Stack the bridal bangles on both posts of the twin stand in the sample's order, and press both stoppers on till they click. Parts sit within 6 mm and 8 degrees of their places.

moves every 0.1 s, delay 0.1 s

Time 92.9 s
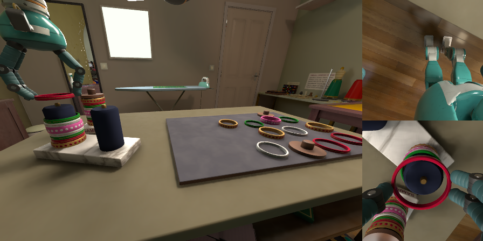C520 R421512320501600500423500437062t500458645i512538646m488537647e495464309 L428475247500600500583500556126t500575645i512426647m488426647e376452205 E466520

hold
R498505501
R497511501
R498515501
R499517500
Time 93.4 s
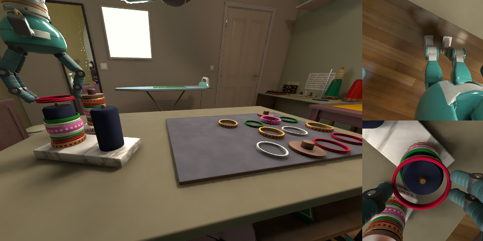C520 R420515321500600500423500437062t500458645i512538646m488537647e494466309 L428475247500600500583500556126t500575645i512426647m488426647e376452205 E466520

R500520500
R500520500
R500513500
R500505500
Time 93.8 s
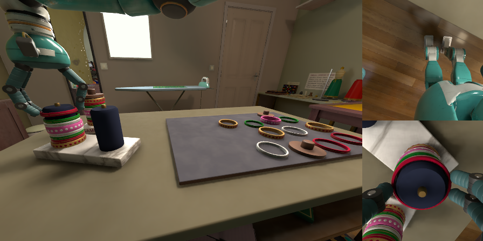C520 R420523321500600500423500437062t500458645i512538646m488537647e494470309 L428475247500600500583500556126t500575645i512426647m488426647e376452205 E466520

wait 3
Rt500501500i500499500
Rt500499500i500501500m500501500
Rt500497500i500502500m500503500
Rt500496500i500504500m500504500
Rt500496500i500505500m500505500
R500499500t500498500i500505500m500505500
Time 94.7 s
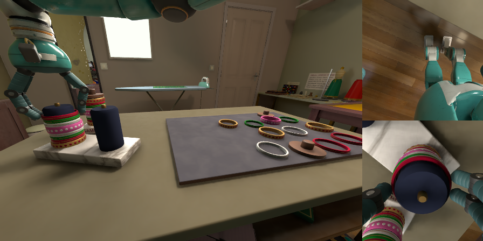C520 R420524321500600500423500437067t500456645i512540646m488540647e494470309 L428475247500600500583500556126t500575645i512426647m488426647e376452205 E466520

hold
hold
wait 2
R500499500
R500497500
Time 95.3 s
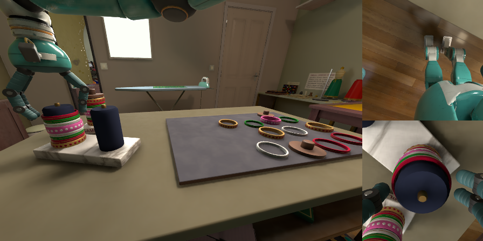C520 R420523321500600500423500437072t500454645i512544646m488544647e494469309 L428475247500600500583500556126t500575645i512426647m488426647e376452205 E466520

R500488500
R502479501
R512471504
R524469507
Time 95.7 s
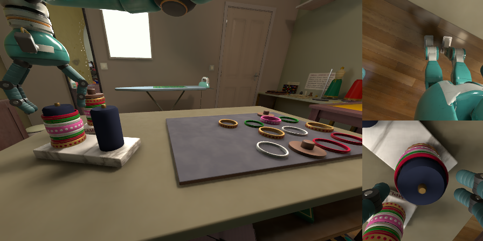C520 R421517321500600500423500437072t500454645i512544646m488544647e496465311 L428475247500600500583500556126t500575645i512426647m488426647e376452205 E466520

R539476512
R549488515
R553498516
R553503516
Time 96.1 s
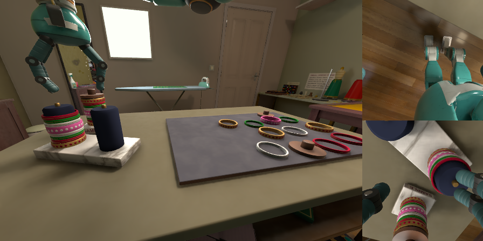C520 R438509327500600500422500437072t500454645i512544646m488544647e516464323 L428475247500600500583500556126t500575645i512426647m488426647e376452205 E466520

R553506516
R553509516
R552510516
R552512517
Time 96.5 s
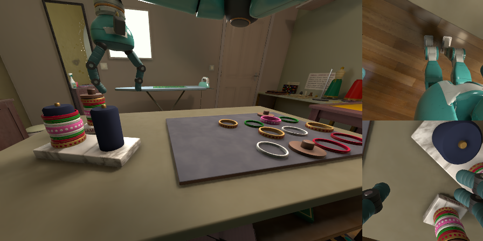C520 R461512334500600500422500437072t500454645i512544646m488544647e539466330 L428475247500600500583500556126t500575645i512426647m488426647e376452205 E466520

R552513516501500499500
R551513516
R551514516
R551515516
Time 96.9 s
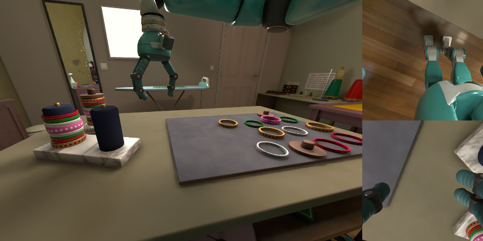C520 R483517341500600501423500437072t500454645i512544646m488544647e561468331 L428475247500600500583500556126t500575645i512426647m488426647e376452205 E466520

R551515516
R550515516
R550516516500500500500
R550517516
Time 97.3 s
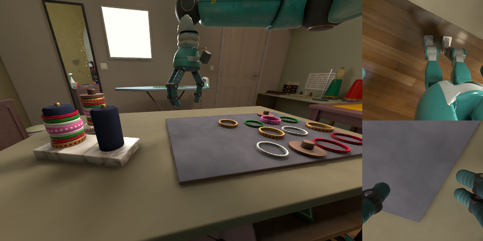C520 R505524348500600500423500437072t500454645i512544646m488544647e580467325 L428475247500600500583500556126t500575645i512426647m488426647e376452205 E466520

R550517516
R550516516
R549516516501500500500
R546516515
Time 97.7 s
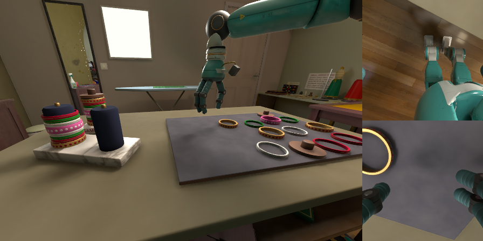C520 R527531355500600500423500437072t500454645i512544646m488544647e595464318 L428475247500600500583500556126t500575645i512426647m488426647e376452205 E466520

R538513512
R526508509
R513504505
hold
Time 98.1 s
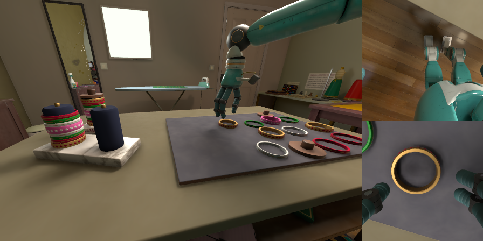C520 R542536359500600500423500437072t500454645i512544646m488544647e600461314 L428475247500600500583500556126t500575645i512426647m488426647e376452205 E466520

hold
hold
hold
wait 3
R500507500
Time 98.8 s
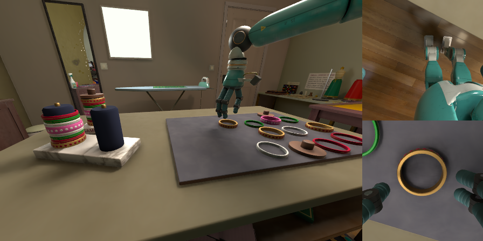C520 R542536360500600500423500437072t500454645i512544646m488544647e600461314 L428475247500600500583500556126t500575645i512426647m488426647e376452205 E466520

R501514500
R501518501
R500518501
R500515500
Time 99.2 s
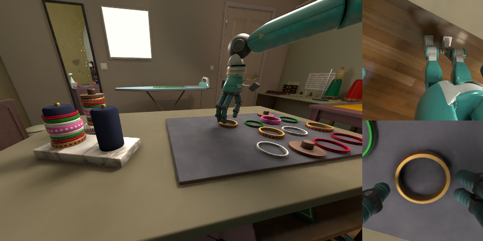C520 R542543360500600500423500436072t500454645i512544646m488544647e599464314 L428475247500600500583500556126t500575645i512426647m488426647e376452205 E466520

R500510500
R500505500
hold
hold
